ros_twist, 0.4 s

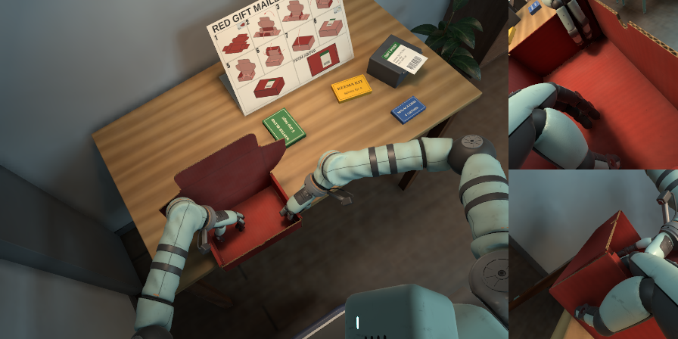R 468 -70 804, 8 17 -98, 2 99 17, 4, tips 14 31 103, 22 46 103, 3 47 103. L 517 104 799, -18 15 -97, -9 98 16, 44, tips 12 -11 104, 18 -68 105, 3 -66 104. Base. Camera 179 91 1811, 42 -13 -90, -51 -85 -12

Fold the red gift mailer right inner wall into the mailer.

right_twist: {linear: {x: 0.000, y: 0.000, z: -0.012}, angular: {x: -0.01, y: 0.03, z: 0.00}}
right_gripper: {position: 0.000}
right_thumb: {thumb_x: -0.004, thumb_y: -0.023, thumb_z: 0.018}
right_index: {index_x: 0.001, index_y: 0.013, index_z: 0.008}
right_middle: {middle_x: 0.001, middle_y: 0.006, middle_z: 0.001}
left_twist: {linear: {x: 0.000, y: -0.001, z: 0.000}, angular: {x: 0.00, y: 0.00, z: 0.00}}
left_gripper: {position: 0.060}
left_thumb: {thumb_x: 0.000, thumb_y: 0.000, thumb_z: 0.000}
left_index: {index_x: 0.000, index_y: 0.000, index_z: 0.000}
left_middle: {middle_x: 0.001, middle_y: -0.004, middle_z: 0.002}
cmd_vel: {linear: {x: 0.000, y: 0.000}, angular: {z: 0.000}}
